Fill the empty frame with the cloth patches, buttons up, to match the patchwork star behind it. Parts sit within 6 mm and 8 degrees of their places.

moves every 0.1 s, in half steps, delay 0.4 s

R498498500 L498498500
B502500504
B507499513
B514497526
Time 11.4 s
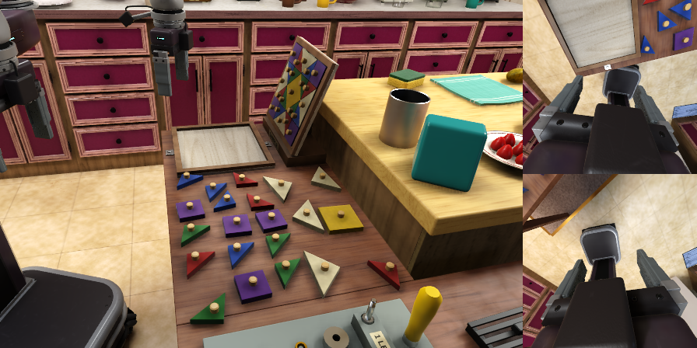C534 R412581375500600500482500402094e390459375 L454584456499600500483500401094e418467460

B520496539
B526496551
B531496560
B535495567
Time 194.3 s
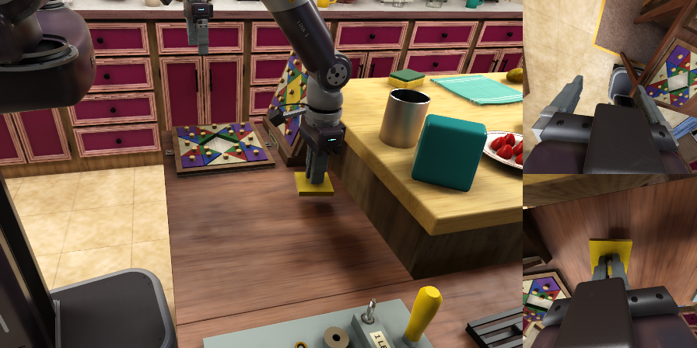C534 R530612415501600499524499403012e483505403 L456583533500600500543500410094e425468508

R425500570500522500500
R425498572502522501500
R427498572502520501500
R429500569502520501500
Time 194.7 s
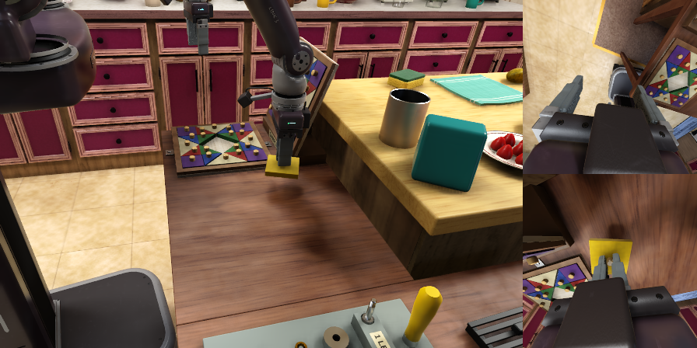C534 R515612431501600499508498400012e476501412 L456583533500600500543500410094e425468508

R429502569502522501500
R429502569500522502500
R430504567500522500500
R435508562502520500500
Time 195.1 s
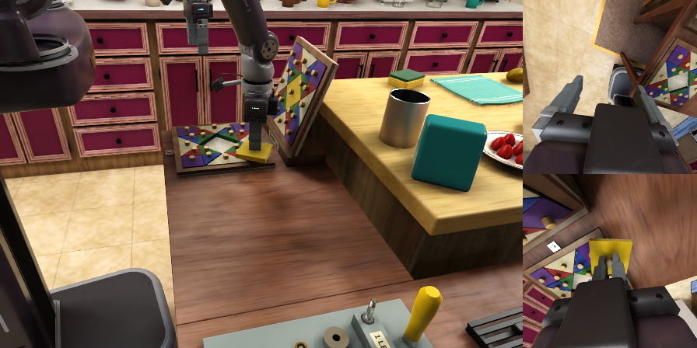C534 R499612446501600499492499400012e467498422 L456584533500600500543500410094e425468508

R449506550502514501500
R463504534502510501500
R482502517
R495500503
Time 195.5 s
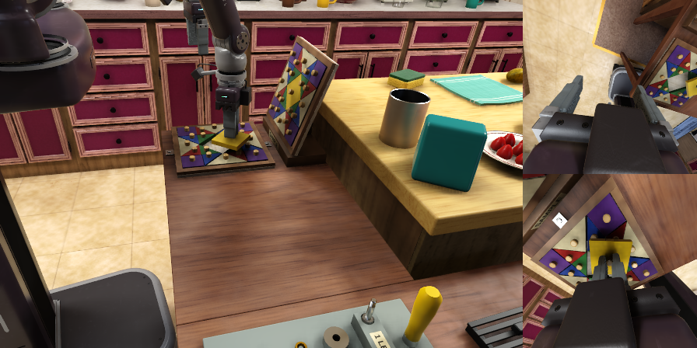C534 R486613459501600498477499403012e460499430 L456584534501600500543500410094e425468508

R500500500
R500500498
hold
hold
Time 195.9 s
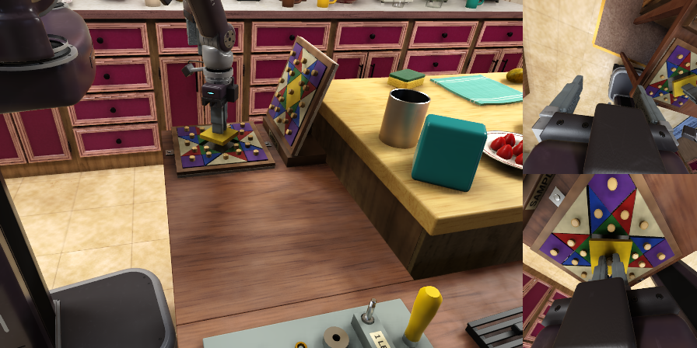C534 R479614466500600499471499404012e456500435 L456584534501600500543500410094e425468508

hold
hold
R499500496
hold
R499498496
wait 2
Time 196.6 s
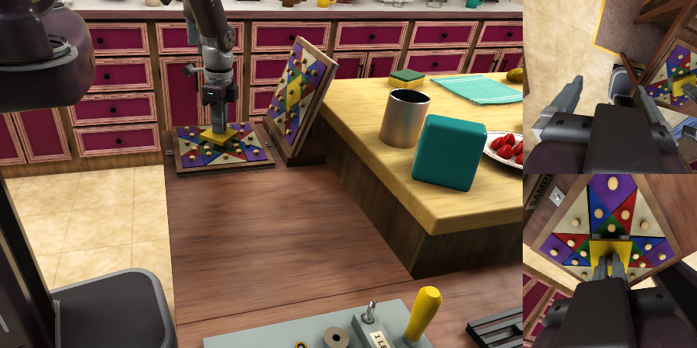C534 R479615466500600499472499404012e456500435 L456584534501600500543500410094e425468508

R498510499500502500500
R498522500
R498526499
R500522498
R500516498
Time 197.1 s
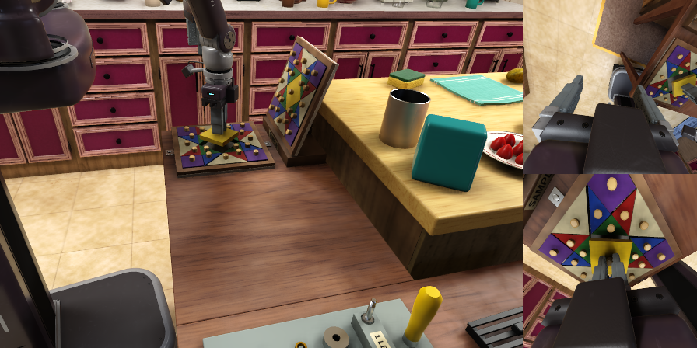C534 R479615466500600499471499404012e456500434 L456584534501600500543500410094e425468508

R500512498
R500506500
R500502500
hold
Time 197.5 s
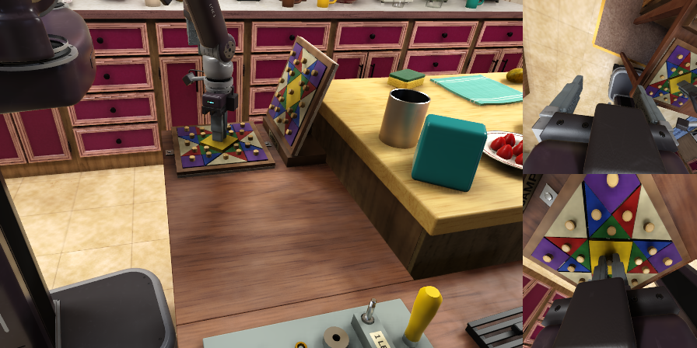C534 R479621466500600499471499404012e457506436 L456584534501600500543500410094e425468508

hold
R500500498502500500510
R500500498502500500506
hold
hold
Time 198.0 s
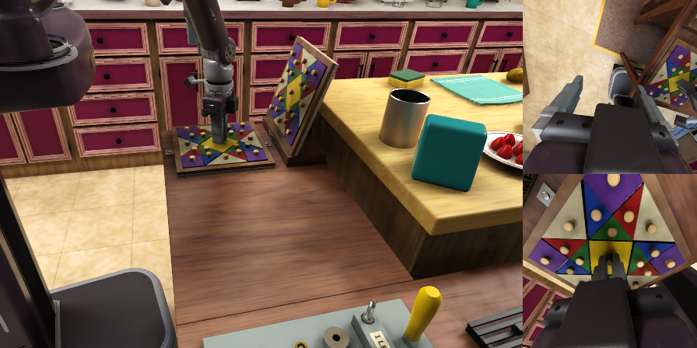C534 R479622466500600499471499404012e457507436 L456583533501600500543500410094e425468508

R498486499
R500462498
R492446500
R480446501500496500500
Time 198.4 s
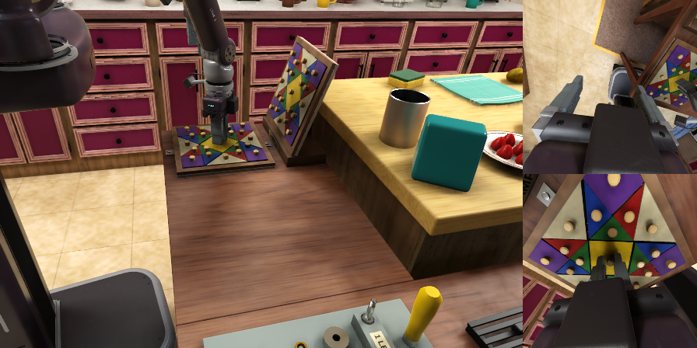C534 R479622466500600499471499404018e457507436 L456584534501600500543500410094e425468508

R466438504498494500500
R454422507498492500500
R447410509500488500540
R442408508500488500540e451432475
